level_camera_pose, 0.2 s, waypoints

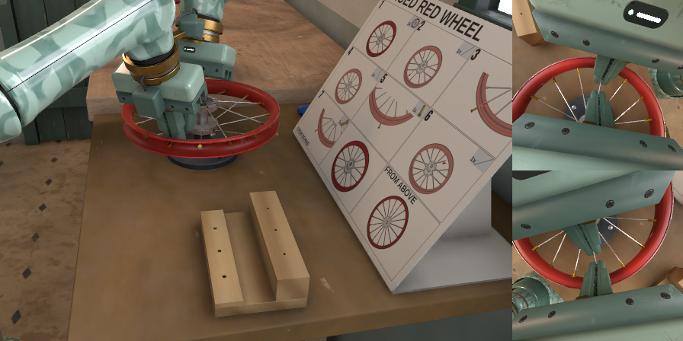R -107 331 666, 11 94 32, 95 0 -32, 2. L -95 327 702, -13 91 -39, -95 0 31, 0. Base. Camera 406, 2 50 87, 100 -3 0
R473583416511594532595500468002 L476582425487591461405500531000 B500500500

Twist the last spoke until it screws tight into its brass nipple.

R473583416511594532595500468000 L476582426487591461405500531010
